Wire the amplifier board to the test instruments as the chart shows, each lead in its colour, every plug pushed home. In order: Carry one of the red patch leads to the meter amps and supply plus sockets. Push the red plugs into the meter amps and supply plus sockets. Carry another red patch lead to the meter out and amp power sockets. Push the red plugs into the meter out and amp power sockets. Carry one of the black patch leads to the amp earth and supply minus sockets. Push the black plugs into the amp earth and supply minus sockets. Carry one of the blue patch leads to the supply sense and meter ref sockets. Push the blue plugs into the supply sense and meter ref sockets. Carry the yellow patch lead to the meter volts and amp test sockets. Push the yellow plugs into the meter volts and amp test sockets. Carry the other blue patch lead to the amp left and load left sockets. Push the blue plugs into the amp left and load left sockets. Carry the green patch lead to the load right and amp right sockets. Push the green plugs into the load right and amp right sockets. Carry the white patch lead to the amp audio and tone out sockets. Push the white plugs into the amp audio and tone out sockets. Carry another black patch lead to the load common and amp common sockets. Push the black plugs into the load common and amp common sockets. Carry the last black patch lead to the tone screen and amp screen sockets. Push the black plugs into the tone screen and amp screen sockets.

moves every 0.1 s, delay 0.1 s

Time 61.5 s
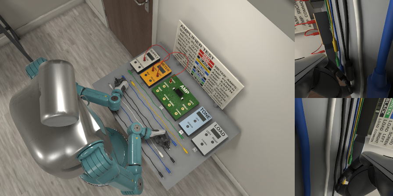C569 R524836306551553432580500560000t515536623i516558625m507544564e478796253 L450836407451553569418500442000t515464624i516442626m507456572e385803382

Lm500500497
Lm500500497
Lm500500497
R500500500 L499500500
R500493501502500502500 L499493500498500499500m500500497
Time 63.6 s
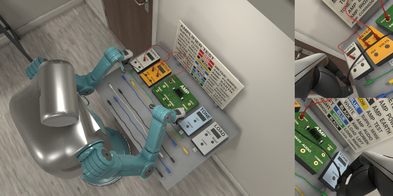C569 R535797333501598482586508550001t515536623i516559625m507544564e492791274 L465797419481598501437488423001t515465624i516442626m507455564e410797382

R506494527513503510500 L512495511487492490500e513492505
R504496530513503510500e502495520 L511496511487493490500e508494510
R502497533513503510500e507492513 L512497511487493489500e504495511
R500499537514503510500t501505499i501494498e511490506 L512499511488494488500e501497511
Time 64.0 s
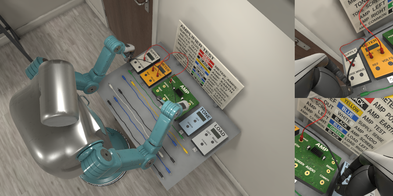C569 R537795346485599502587512548001t515536623i516559625m507544564e493789284 L471795423497598480443482420001t516465624i516442626m507456565e416793384

R498500540515502510500t501506499i501493498e511490505 L512500511488495488500e498498510
R495501544515500510500t501508498i501492497m500501499e508491508 L513500511489497487500e496499510
R492502548514498508500t501509497i502491497e508491508 L513501510491499487500e493501509
R488505550513497506500t501510497i502490497e506492510 L512505508493502488500i501507498e489504509
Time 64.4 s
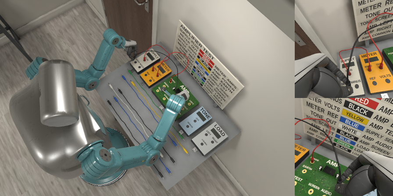C569 R534795368469592524585516551000t516536624i516558625m507545564e498784289 L478795427519591462444478420001t516465624i516442626m507456565e415792389

R486508549513496504500t501511496i502489496m500500499e505493509 L510508507496504488500t500492498i501508497m500499499e485506508
R483514546512493501500e503495505 L509514505499507487500t500493498i501507498e478508506
R483522540511492499500i502488496e501498503 L507521503502510487500t500492498i501508498e472510505
R485531531509492497500e497503500 L504530501505510489500t501491497i502509497m500500499e465512504
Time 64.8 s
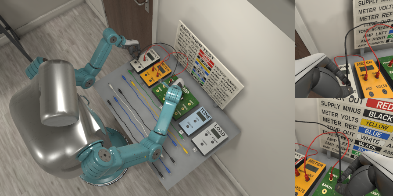C569 R527801388463586535579509560000t516537623i516558625m507545563e500781292 L483800430530585457433487427001t515464624i516442626m507455564e406795392

R488537521508493496500e492508499 L502536500506509490500t501490497i502511496e462511505
R492535511505495496500e494507496 L500534499505506493500t501488496i502512495e467507505
R496528504503498497500e498503494 L499528499503503496500t501487496i502513495m500500499e476504504
R500516500e501501495 L500516499t501489496i502511496e487502502
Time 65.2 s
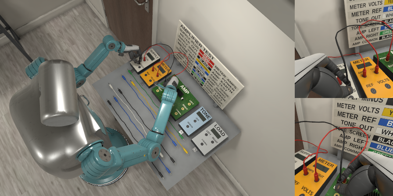C569 R524814394464585539575501566000t516537623i517558625m507545563e498783291 L483814430535585460425499433000t515464624i516443625m507455563e393799394

Rt500507498i500492497 L500506499t501493498i501507498
R500501500t500504499i499495498 Lt500494499i500505499
Rm500500501 Lm500500501
Ri501495499m500500502 Lm500500502
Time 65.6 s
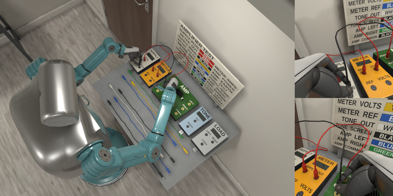C569 R524816394465585540575500566001t515536624i516558625m507545563e498784290 L483815430535585460425499433001t515464624i516442626m507455563e392799395

Li501507498
hold
hold
R499502499501500499500 L499502500501500499500
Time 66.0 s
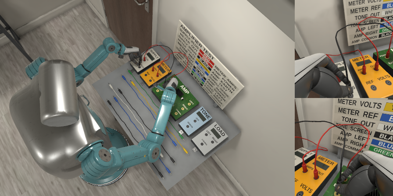C569 R524816394465585539575500566001t515536624i516558626m507545565e498784290 L483815429535585460425499433001t515464625i516442626m507455565e392799395

R499505498 L499505500502500498500e491501502
R499506498501500499500 L500506499501500498500e489500505
R499506500 L500506500e492499505
R500506500 L500506500
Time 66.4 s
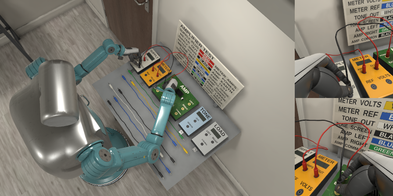C569 R523818394466585541575498566001t515536624i516558626m507545565e497785289 L483817429537585461425502433001t515464625i516442626m507455565e389799395

R500505500 L500506500
R500503500
hold
R500501500
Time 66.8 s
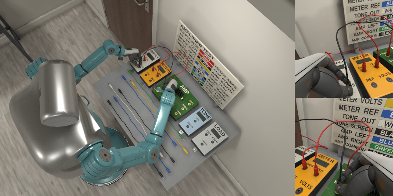C569 R523819394466585541575498566001t515536624i516558626m507545565e497785289 L483819429537584461425502433001t515464625i516442626m507455565e388799396

hold
hold
R500504500t501506499i501493498 L500504499t501493497i502508497
R500507500t501508498i501491497 L500507499t501491496i502510496m500500499
R499507500t501510497i501490496m500500499 L500507500t501489496i502511496
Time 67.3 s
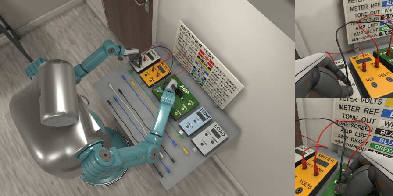C569 R523820394466585541575498566000t516536624i516558626m507545565e497785289 L483820429537584461425502433000t516464624i516442626m507455565e388799396

R499506500t501512496i502488496 Lt501487496i502513496
Rt501514495i503486495 Lt500485495i502515495m500500499
Rt501516494i503484494m500500499 Lt501483494i503518493
Rt501518493i503482492 L500502499t501481493i503520492
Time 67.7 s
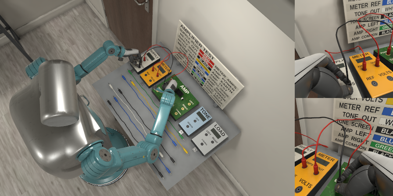C569 R523821394466585541575498566000t516537624i517558625m507545564e496785289 L483821429537584461425502433000t516464624i517443626m507455563e388799395

R500502500t501520492i502480491 Lt502479491i503522490
Lt501481493i500520492
Lt502479492i502521490
hold
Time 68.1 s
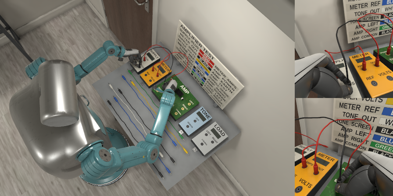C569 R523821394466585541575498566000t516537624i516557625m507545563e496785290 L483821429537584461425502433000t515463624i516443626m507455563e387799395

Rt501515494i503485494 Lt502484494i503516493
R500501500t501505498i501495498 L500501500t501495498i501505498
R500499500t500499500i500501500 L500499500t500501500i500499500
R500492501499500501500t500499500 L501492501499500501500t500501500i500499500
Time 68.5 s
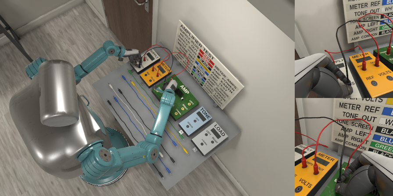C569 R523821394466585541575498566000t516536624i516558625m507545563e496785290 L483821429537584461425502433000t516464624i516442625m507455563e388799395

R500486502t500498500i499501500 L502486500499500502500t500502500i500499500
R500488502t500498500i499502500 L501488500t500502500i499498500
Rt500498500 Lt500503500i499496500
R500500500499500500500t500498500m500500502 Lm500502503
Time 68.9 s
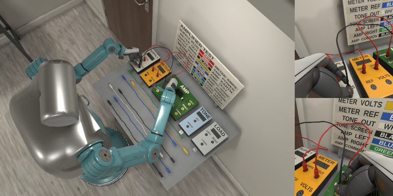C569 R523817394465585540575499566004t516533624i515561625m507545563e497784290 L484817429535585460425500433005t515467624i515439626m507455563e389798397

Rt500498500i500502500m500499507 Lm500502504
Rm499500505 Lm500502505
R500500500m499500503 Lm499500506
Rm500499504 Lm499499505
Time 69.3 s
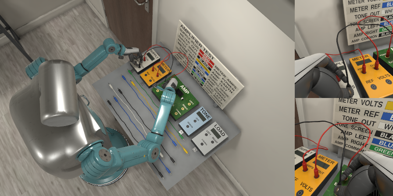C569 R523817394465585539575500566007t516532624i516563625m506544568e497784290 L484817429535585460425500433006t515468624i515437626m507458568e389798397

Rt499503500i500496500m500499506 Lt500496501i501506500m499499505
Rt499503501m500500505
Ri500495500 Lt500495500i501506500
Rt500504500i500495500 Lt500494500i501506500m500500501
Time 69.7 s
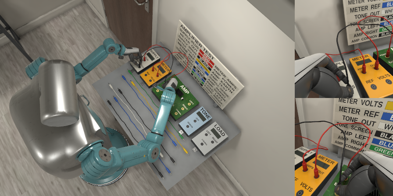C569 R523817394465585539575500566003t515534624i516559625m506543574e497784290 L484817429535585460425500433001t515465625i516442626m506457574e389798397

Rt500505500i500495500 Lt500494500i501506500
Rt500505500i501495500 Lt500499499i500503499
Rt500501499i500498499 Lt500495498i500506498m500500499
Rt501505498i501494498m500500498 Lt500490496i501510496m500500497
